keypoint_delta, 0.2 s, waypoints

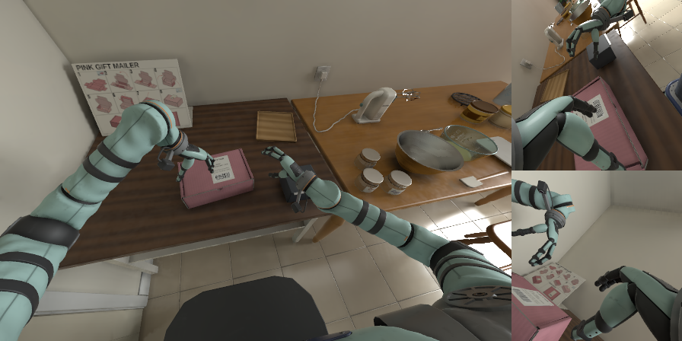R 54 429 358, -68 53 50, -30 -83 47, 70, tips 13 -2 105, 18 81 106, 4 80 106. L -166 417 302, -24 96 -17, -76 -29 -58, 81, tips 13 11 103, 18 -89 104, 4 -90 105. Base. Head -11 43. Camera 580, 2 79 61, 100 -3 0

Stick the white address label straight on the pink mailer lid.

R500500500499497502501505498t500500500i500500500m500500500 L466479489511507499508499507t500499500i500500500m500501500 B500500500 E500500
